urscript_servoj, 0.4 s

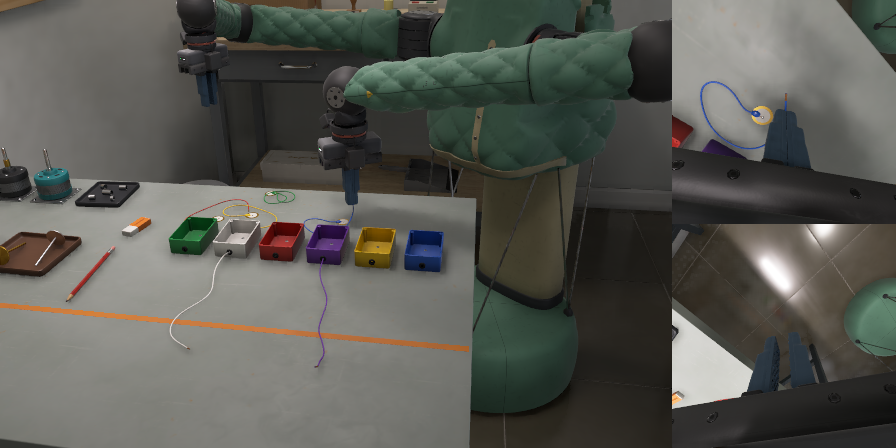R joints 95 59 -78 112 98 -103 134, 703 -315 145, 0 0 -100, -98 -18 0, 12. L joints 112 45 -110 119 101 -79 137, 663 152 40, 0 1 -100, -92 39 0, 0. Torso joints 454. Camera 1377 1035 569, -54 -71 -46, -78 62 -4
servoj([1.6517, 1.0256, -1.3650, 1.9525, 1.7066, -1.7986, 2.3350]) # right
rq_move(227) # right
servoj([1.9485, 0.7893, -1.9204, 2.0767, 1.7590, -1.3828, 2.3930]) # left
rq_move(255) # left
set_torso([0.454])

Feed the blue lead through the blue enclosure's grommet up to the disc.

servoj([1.9499, 0.7883, -1.9188, 2.0745, 1.7632, -1.3859, 2.3913]) # left
